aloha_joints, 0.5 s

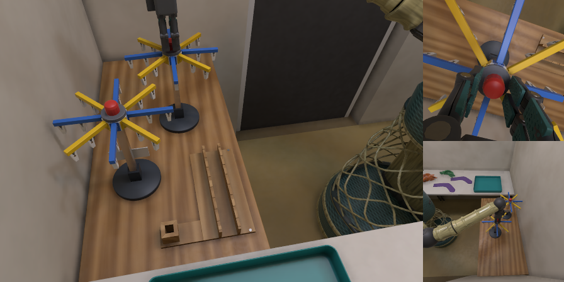R joints 119 45 65 67 110 95 -150, 883 -446 1048, 0 1 -100, 20 98 1, 42. Torso joints 503. Base. Camera 1056 314 1497, -24 -60 -76, -93 37 0
[2.080, 0.784, 1.134, 1.171, 1.926, 1.653, -2.619, 0.38, 0.503, 0.000, 0.000, 0.000]

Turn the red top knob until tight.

[2.088, 0.782, 1.120, 1.172, 1.936, 1.648, -2.581, 0.22, 0.502, 0.000, 0.000, 0.000]
